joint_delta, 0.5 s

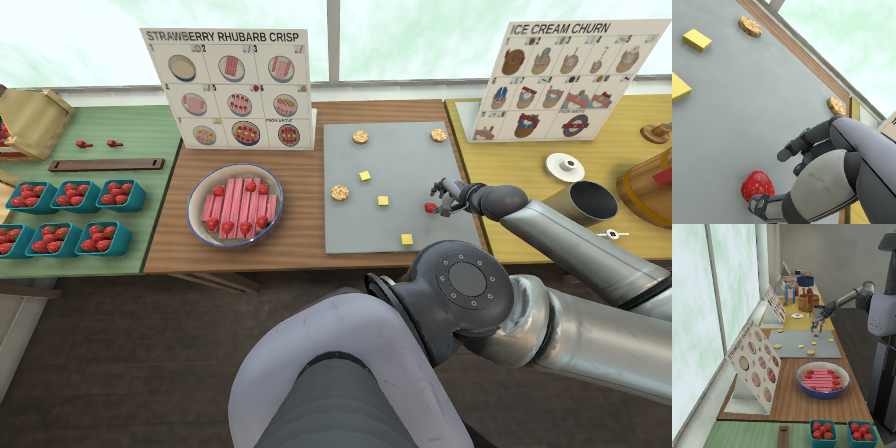R joints 80 140 72 138 -119 -32 40, 249 -396 51, 8 15 -98, 89 -45 1, 25, tips 12 13 105, 12 65 105, 5 37 62, -8 34 55. Torso joints 718. Base. Head -26 67. Camera 101 -28 587, 35 -17 -92, -44 -90 0

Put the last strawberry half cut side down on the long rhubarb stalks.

R535476428472434513525505t500497500i500504500m500500500r500500500 B500500500 E500499
